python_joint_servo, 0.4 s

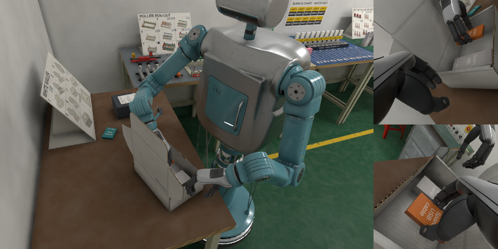R joints 46 23 -50 102 67 -78 -35, 416 -28 71, 0 0 -100, 0 100 0, 44, tips 16 17 124, 21 76 125, 4 76 125. L joints 9 14 6 128 49 -90 -31, 418 190 113, 14 -15 -98, -66 72 -21, 29, tips 15 -25 124, 21 -69 125, 4 -69 125. Torso joints 312. Base. Camera 789 501 766, -53 -58 -62, -77 64 7
right.servo_j([0.798, 0.408, -0.878, 1.779, 1.165, -1.354, -0.606])
right.gripper.move(0.044)
right.move_thumb(0.016, 0.017, 0.124)
right.move_index(0.021, 0.076, 0.125)
right.move_middle(0.004, 0.076, 0.125)
left.servo_j([0.161, 0.240, 0.111, 2.242, 0.850, -1.578, -0.542])
left.gripper.move(0.029)
left.move_thumb(0.015, -0.025, 0.124)
left.move_index(0.021, -0.069, 0.125)
left.move_middle(0.004, -0.069, 0.125)
torso.move(0.312)
base.move(0.000, 0.000, 0.000)

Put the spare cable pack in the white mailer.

right.servo_j([0.729, 0.397, -0.909, 1.677, 1.127, -1.247, -0.713])
right.gripper.move(0.030)
right.move_thumb(0.016, 0.021, 0.124)
right.move_index(0.021, 0.073, 0.125)
left.servo_j([0.160, 0.240, 0.112, 2.242, 0.851, -1.578, -0.542])
left.move_thumb(0.015, -0.024, 0.124)
